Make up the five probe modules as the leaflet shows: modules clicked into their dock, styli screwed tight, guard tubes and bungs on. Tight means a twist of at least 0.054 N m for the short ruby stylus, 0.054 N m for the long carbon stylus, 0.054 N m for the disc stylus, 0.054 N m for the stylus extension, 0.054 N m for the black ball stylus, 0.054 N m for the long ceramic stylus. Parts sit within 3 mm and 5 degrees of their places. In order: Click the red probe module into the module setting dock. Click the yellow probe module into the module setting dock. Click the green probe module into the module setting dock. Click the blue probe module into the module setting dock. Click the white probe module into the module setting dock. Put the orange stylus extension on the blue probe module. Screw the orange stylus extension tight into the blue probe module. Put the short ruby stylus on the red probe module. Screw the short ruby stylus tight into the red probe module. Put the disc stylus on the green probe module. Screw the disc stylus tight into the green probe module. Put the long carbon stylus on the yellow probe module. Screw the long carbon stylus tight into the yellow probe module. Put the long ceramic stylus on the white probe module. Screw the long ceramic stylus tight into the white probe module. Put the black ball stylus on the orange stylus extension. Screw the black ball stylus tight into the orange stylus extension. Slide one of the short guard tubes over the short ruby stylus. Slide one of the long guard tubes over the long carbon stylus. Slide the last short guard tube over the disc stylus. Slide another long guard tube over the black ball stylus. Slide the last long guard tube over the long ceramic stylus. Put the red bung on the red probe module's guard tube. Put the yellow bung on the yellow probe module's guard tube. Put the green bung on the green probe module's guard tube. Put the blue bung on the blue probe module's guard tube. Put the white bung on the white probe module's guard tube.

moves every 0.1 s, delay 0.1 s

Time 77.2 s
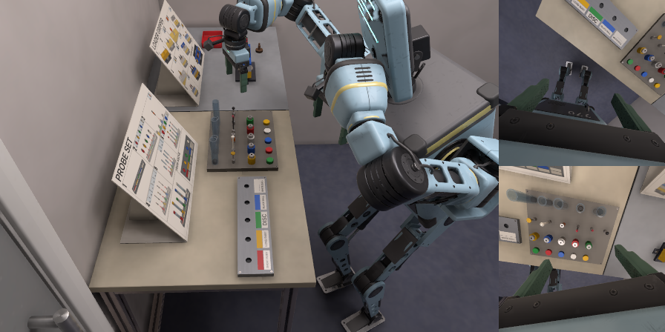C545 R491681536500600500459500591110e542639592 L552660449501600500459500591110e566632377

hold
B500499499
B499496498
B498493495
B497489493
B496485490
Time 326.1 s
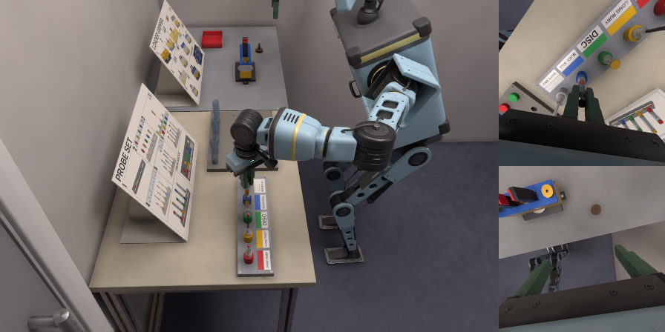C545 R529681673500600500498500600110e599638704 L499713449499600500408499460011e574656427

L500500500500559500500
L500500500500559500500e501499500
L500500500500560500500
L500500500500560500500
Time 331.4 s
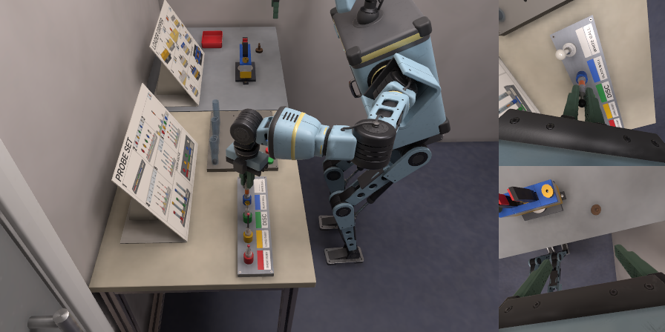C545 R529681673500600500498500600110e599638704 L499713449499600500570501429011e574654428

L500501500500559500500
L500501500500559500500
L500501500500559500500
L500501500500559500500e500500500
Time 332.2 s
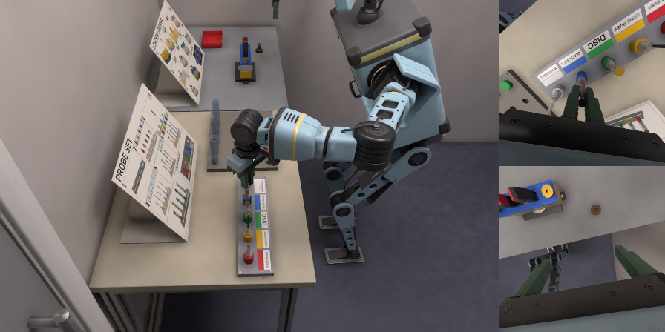C545 R529681673500600500498500600110e599638704 L499713449499600500418499443011e574657427

L500501500500559499500
L500502500500559499500
L500502500500559500500
L500502500500559500500e500501500
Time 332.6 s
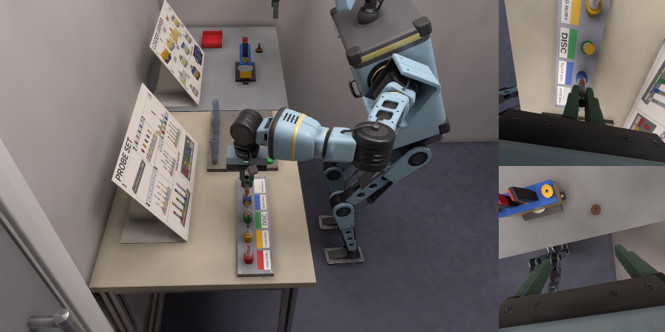C545 R529681673500600500498500600110e599638704 L499713449499600500403499526011e574657427

L500502500500560500500
L500502500500559500500
L500502500500559500500e500501500
L500502500500559500500
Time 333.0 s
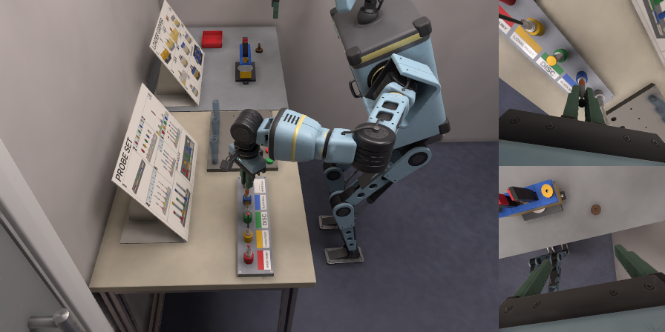C545 R529681673500600500498500600110e599638704 L499713449499600501458499591011e574657427

L500502500500556500500
L500502500500535500500
L500502500500513500500
hold
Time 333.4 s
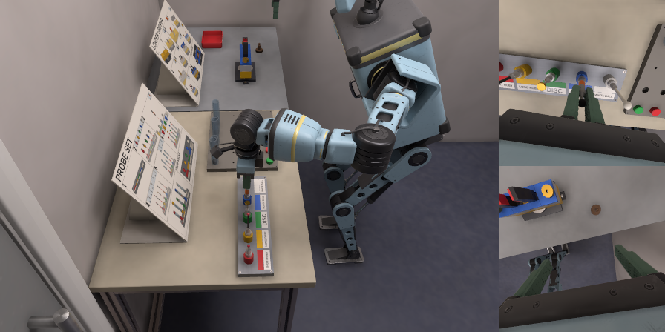C545 R529681673500600500498500600110e599638704 L499713449499600501510500600011e574658427

hold
L500502500500500500514
hold
hold
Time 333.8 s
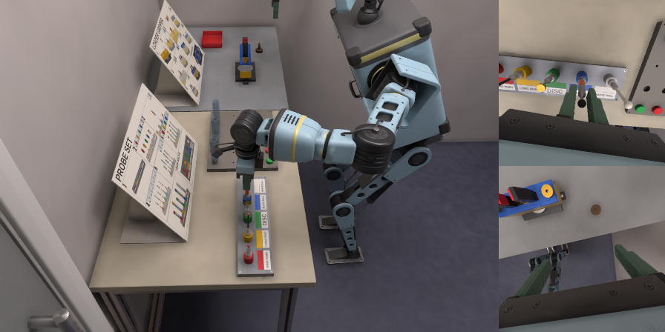C545 R529681673500600500498500600110e599638704 L499714449499600500510500599025e574658427

hold
L500497500
L500486500
L500471500
L498458503e496482505
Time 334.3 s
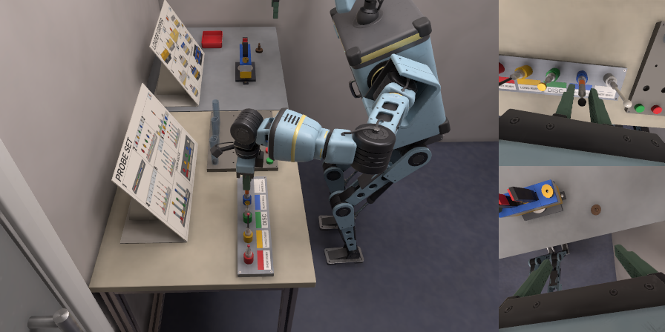C545 R529681673500600500498500600110e599638704 L499710449499600501510500599025e574657427

L496452508500499499503
L489460523500498499500
L482477537500498500500
L476493546500497500500
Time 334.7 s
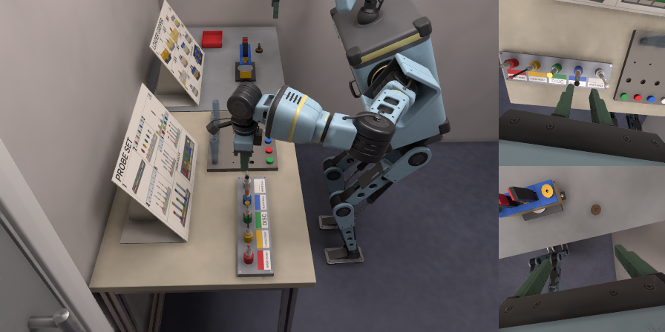C545 R529681673500600500498500600110e599638704 L496693456500600501508499600028e567649433

L475504549500497500500
L476509550500497500500e469494527
L476509549500497501504e469493530
L476509549500497500500
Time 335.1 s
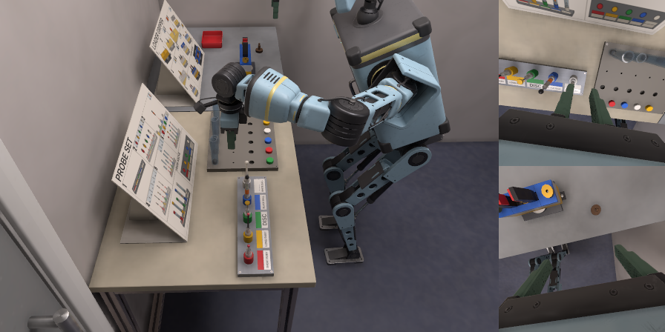C545 R529681673500600500498500600110e599638704 L485694477500600500504500600029e553646445

L476511549500497500500
L476514547501497501500
L479518543501497501503
L484525532
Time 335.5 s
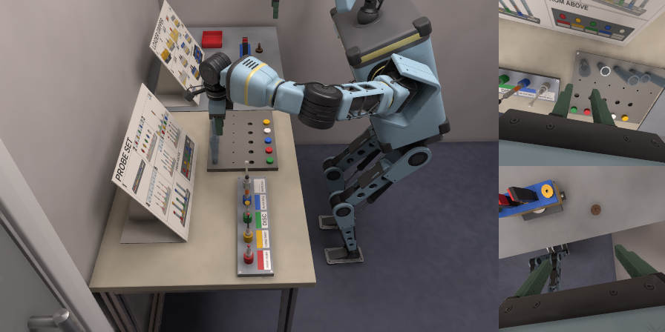C545 R529681673500600500498500600110e599638704 L475699497500600501499499600036e541648459

L490531521500499500500
L494531511
L498525504
L500515501e499503500
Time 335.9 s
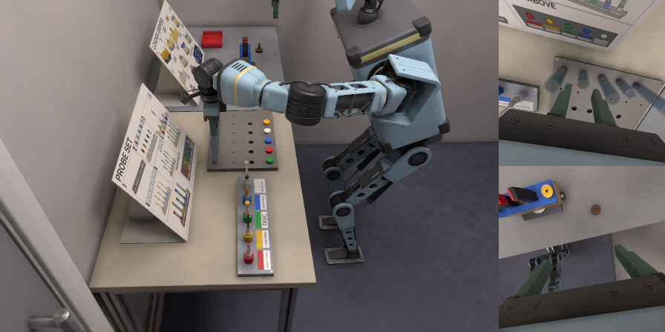C545 R529681673500600500498500600110e599638704 L471711506500600501497499600035e537654464

hold
hold
hold
L500512500
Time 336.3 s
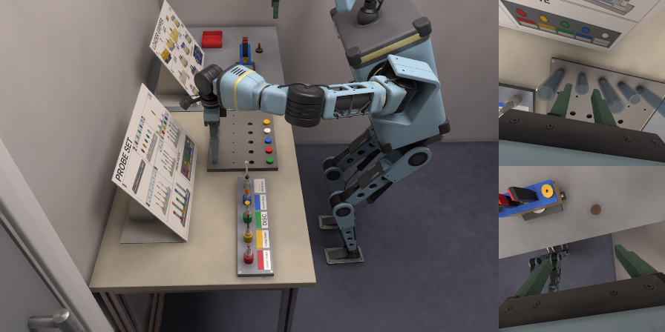C545 R529681673500600500498500600110e599638704 L472714506500600501498499600035e537653464

L500523501
L500527501
L500522500
L500514500
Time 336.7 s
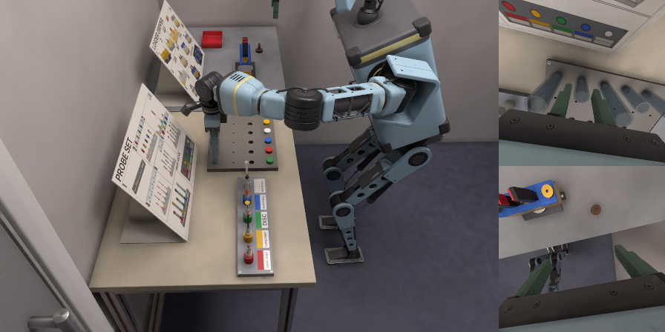C545 R529681673500600500498500600110e599638704 L471723506500600501498499600035e536658464

hold
hold
L500500500500500501465
hold
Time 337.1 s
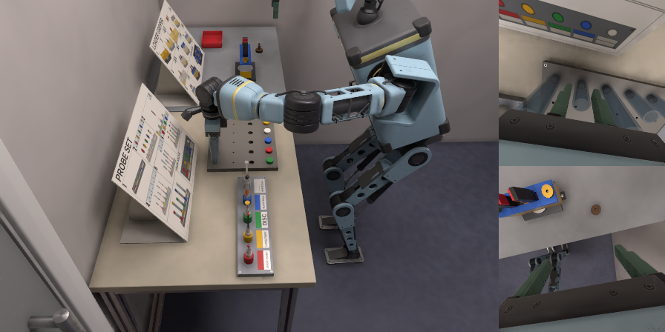C545 R529681673500600500498500600110e599638704 L471725506499600501498499600033e536659464

hold
hold
L500498500
L500488500
L500475500
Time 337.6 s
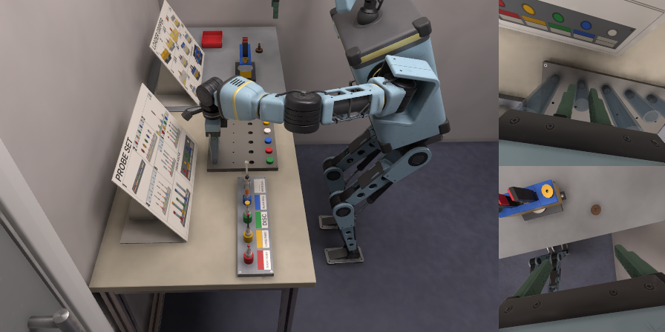C545 R529681673500600500498500600110e599638704 L471724506499600501498499600025e537658464

L500461500
L500451499
L501447496500499499500e505474503
L503450489500497499500
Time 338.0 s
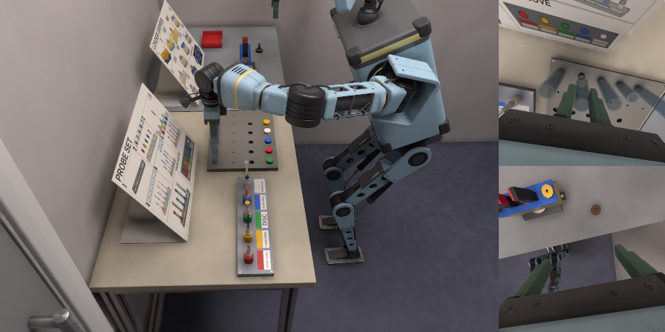C545 R529681673500600500498500600110e599638704 L471707506499600501497499600025e538649464

L507461475499495500500
L511474460500492500500
L513487450500490500500
L514497447500489500500
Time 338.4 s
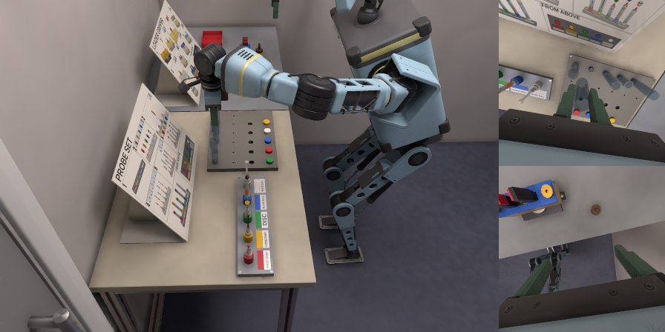C545 R529681673500600500498500600110e599638704 L475691493499600501488499599025e545644455

L514501448500489499500
L514501448500489499500e523501474
L514501448500489500500
L514501448499489500500
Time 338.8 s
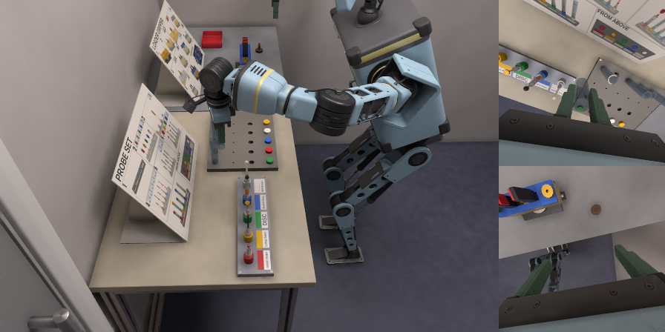C545 R529681673500600500498500600110e599638704 L481692470499600501472499596025e555646443

L514501447499489500500
L514501447500489500500
L514501447500489500500
L514500448500489500500
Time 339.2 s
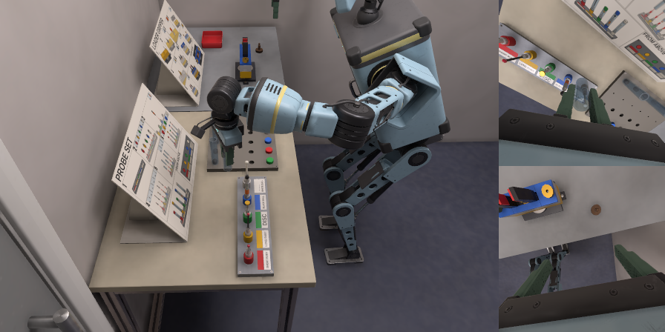C545 R529681673500600500498500600110e599638704 L487692448499600501457499590025e564649435

L514500448500489500500e517503489
L514501448500489500500e514502491
L514501448499489500500e510503493
L514501448499489499500e507504496
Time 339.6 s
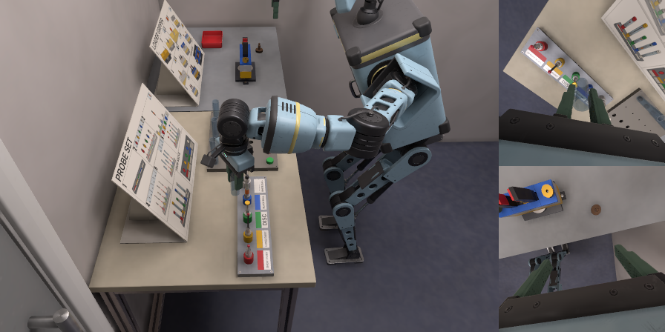C545 R529681673500600500498500600110e599638704 L493692425498600501442498582025e570650431

L514503448500490499500e503504498
Re499502501 L513506451500490500500e501503499
L511516461499492500500
L507525473499494500500
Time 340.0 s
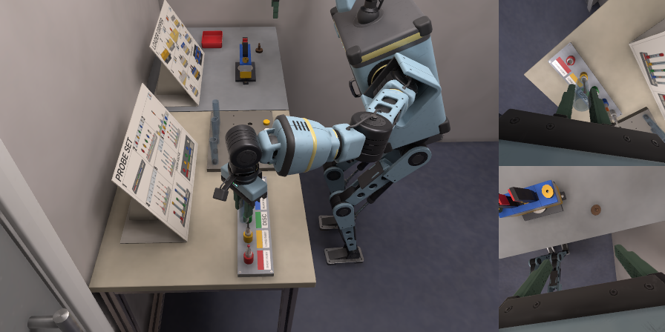C545 R529681673500600500498500600110e598639705 L498694403499600501431498572025e570652430

L503526486
L501523495
L500513499
L500504500
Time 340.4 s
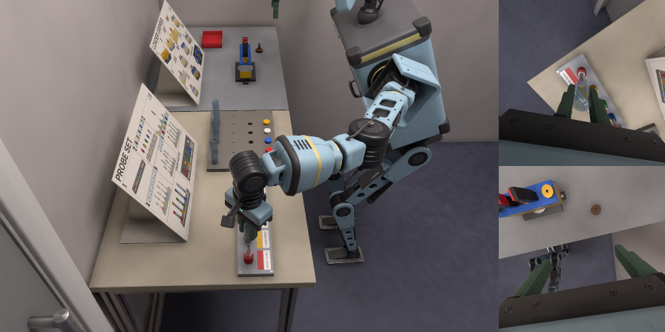C545 R529681673500600500498500600110e598639705 L500705398499600500428499569025e571656429

hold
hold
L500511500
L501522500
L501526500
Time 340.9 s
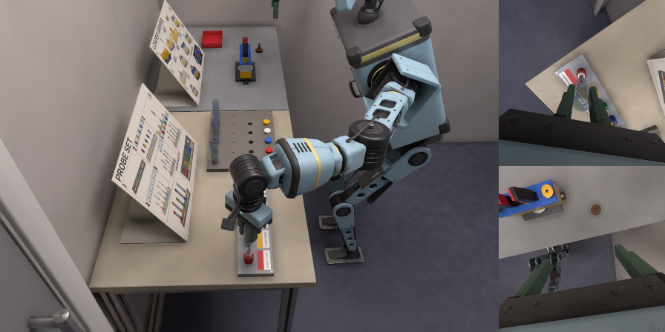C545 R529681673500600500498500600110e598639705 L500708398499600500428499569025e571658428

L500521500
L500512500
hold
hold
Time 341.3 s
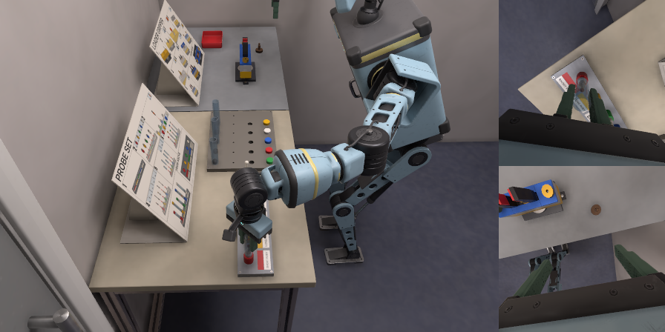C545 R529681673500600500498500600110e598639705 L500715398499600500428499570025e572660428

hold
L500501500
L499503500
L499503500
L500502500
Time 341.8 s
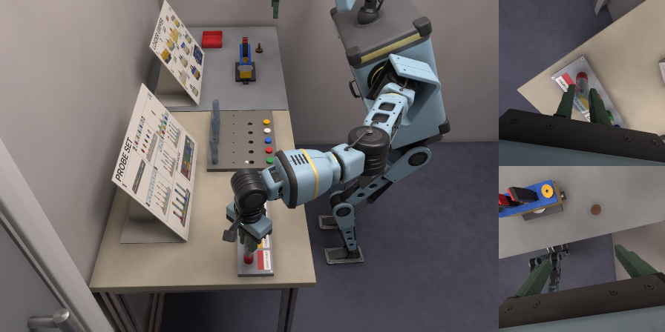C545 R529681673500600500498500600110e598639705 L500716398499600500428499569025e572660428

L500501500
L500501500
hold
L501501500
hold
